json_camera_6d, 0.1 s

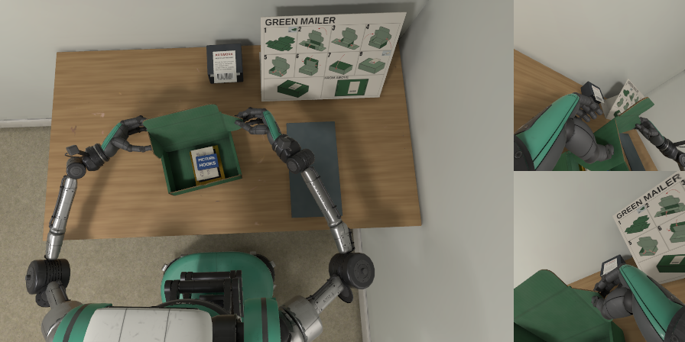R -52 -148 989, -94 -8 33, 15 -97 18, 0, tips 18 43 123, 23 55 125, 5 55 124, -12 54 121, -28 53 109. L -314 -105 980, 99 5 11, -2 96 -27, 58, tips 15 -9 124, 21 -81 126, 4 -81 125, -13 -82 121, -28 -84 109. Base. Camera 1928, 0 -18 -98
{"right": {"position": [-0.052, -0.148, 0.989], "rotation": [-0.306, -0.216, -0.927, 0.146, -0.973, 0.178], "gripper": 0.000, "thumb": [0.018, 0.043, 0.123], "index": [0.023, 0.055, 0.125], "middle": [0.005, 0.055, 0.124], "ring": [-0.012, 0.054, 0.121], "little": [-0.028, 0.053, 0.109]}, "left": {"position": [-0.314, -0.105, 0.980], "rotation": [0.121, -0.267, -0.956, -0.017, 0.963, -0.270], "gripper": 0.058, "thumb": [0.015, -0.009, 0.124], "index": [0.021, -0.081, 0.126], "middle": [0.004, -0.081, 0.125], "ring": [-0.013, -0.082, 0.121], "little": [-0.028, -0.084, 0.109]}, "base": [0.000, 0.000, 0.000]}

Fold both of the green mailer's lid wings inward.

{"right": {"position": [-0.053, -0.148, 0.989], "rotation": [-0.305, -0.217, -0.927, 0.145, -0.973, 0.180], "gripper": 0.000, "thumb": [0.022, 0.069, 0.109], "index": [0.020, 0.039, 0.119], "middle": [0.005, 0.046, 0.119], "ring": [-0.012, 0.051, 0.119], "little": [-0.027, 0.054, 0.109]}, "left": {"position": [-0.309, -0.106, 0.980], "rotation": [0.119, -0.259, -0.958, -0.003, 0.965, -0.262], "gripper": 0.055, "thumb": [0.016, -0.013, 0.125], "index": [0.021, -0.082, 0.126], "middle": [0.004, -0.081, 0.125], "ring": [-0.013, -0.082, 0.121], "little": [-0.028, -0.084, 0.109]}, "base": [0.000, 0.000, 0.000]}
